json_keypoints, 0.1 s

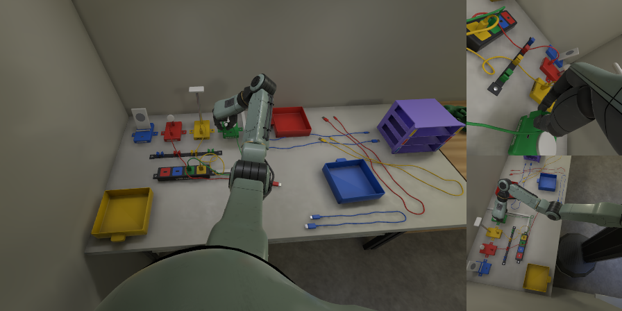R 757 -182 70, 24 0 -97, 30 95 8, 2, tips 19 40 150, 22 68 151, 8 54 76, -14 51 68. Base. Head -17 51. Camera 102 -22 720, 60 -18 -78, -29 -96 0
{"arm": {"points": [727.6, -182.6, 186.2, 753.6, -192.6, 68.9, 760.1, -171.9, 70.6], "thumb": [19.0, 40.0, 149.6], "index": [22.0, 68.0, 150.9], "middle": [8.5, 53.8, 76.3], "ring": [-13.6, 51.3, 68.0]}, "base": [0.0, 0.0, 0.000], "head": [-0.298, 0.899]}

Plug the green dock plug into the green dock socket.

{"arm": {"points": [720.9, -186.0, 183.6, 753.6, -195.1, 68.1, 759.9, -176.2, 70.1], "thumb": [20.0, 49.4, 147.1], "index": [23.1, 60.4, 148.9], "middle": [8.5, 53.8, 78.2], "ring": [-13.6, 50.8, 69.4]}, "head": [-0.295, 0.898]}
